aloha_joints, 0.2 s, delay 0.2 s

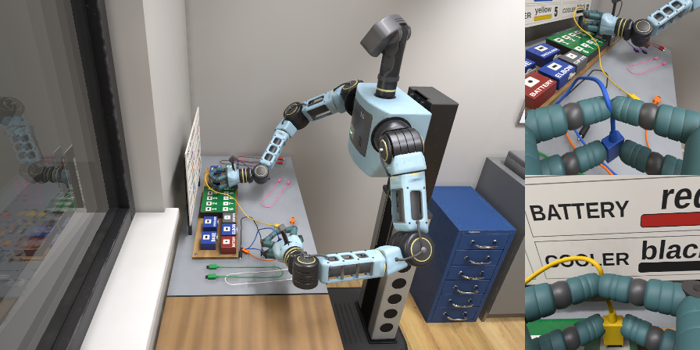R joints 57 36 -103 80 138 58 40, 644 -184 85, 99 2 -10, 1 -100 -4, 0, tips 19 -13 107, 19 -2 106, -19 13 108, -19 -12 109. L joints -11 33 16 95 -69 87 -161, 400 252 138, 23 -95 -22, -91 -29 28, 0, tips 19 5 109, 19 -7 109, -19 -12 107, -19 13 108. Torso joints 739. Base. Camera 524 1174 854, -7 -87 -48, -100 6 4
[-0.198, 0.573, 0.275, 1.665, -1.199, 1.519, -2.801, 0.00, 0.019, 0.005, 0.109, 0.019, -0.007, 0.109, -0.019, -0.012, 0.107, -0.019, 0.013, 0.108, 0.988, 0.623, -1.799, 1.392, 2.405, 1.008, 0.700, 0.00, 0.019, -0.013, 0.107, 0.019, -0.002, 0.106, -0.019, 0.013, 0.108, -0.019, -0.012, 0.109, 0.739, 0.000, 0.000, 0.000]

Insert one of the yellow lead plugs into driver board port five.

[-0.192, 0.574, 0.271, 1.661, -1.200, 1.518, -2.799, 0.00, 0.019, -0.004, 0.103, 0.019, 0.005, 0.100, -0.019, -0.003, 0.101, -0.019, 0.003, 0.102, 0.972, 0.599, -1.801, 1.346, 2.385, 1.001, 0.726, 0.00, 0.019, -0.004, 0.099, 0.019, -0.016, 0.092, -0.019, -0.007, 0.092, -0.019, 0.008, 0.091, 0.739, 0.000, 0.000, 0.000]
